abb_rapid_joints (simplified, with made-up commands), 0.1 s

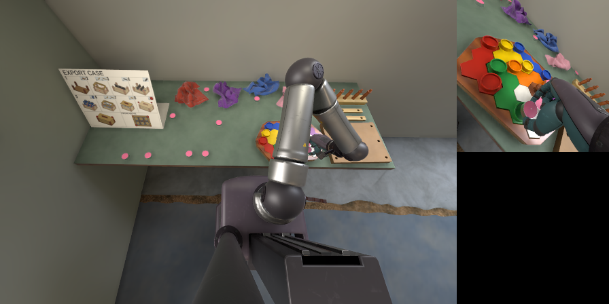R joints 11 67 -61 117 105 85 -145, 343 -264 79, 0 1 -100, 96 29 1, 20, tips 15 22 124, 15 70 125, 7 44 66, -10 41 59, -22 40 54. Torso joints 705. Base. Camera 1 153 797, 41 0 -91, 0 -100 0
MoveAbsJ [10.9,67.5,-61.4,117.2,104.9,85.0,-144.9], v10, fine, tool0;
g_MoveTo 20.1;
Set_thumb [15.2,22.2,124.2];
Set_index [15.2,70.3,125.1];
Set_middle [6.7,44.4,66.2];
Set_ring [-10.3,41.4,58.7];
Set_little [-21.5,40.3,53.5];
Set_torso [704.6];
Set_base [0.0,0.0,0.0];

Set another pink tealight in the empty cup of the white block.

MoveAbsJ [11.1,67.9,-61.0,117.0,105.5,84.7,-145.2], v40, fine, tool0;
g_MoveTo 4.6;
Set_thumb [15.4,27.4,123.4];
Set_index [15.9,65.9,124.4];
Set_middle [6.7,44.5,66.2];
Set_ring [-10.5,41.7,58.4];
Set_little [-21.1,40.2,53.5];
Set_base [0.1,0.0,0.0];
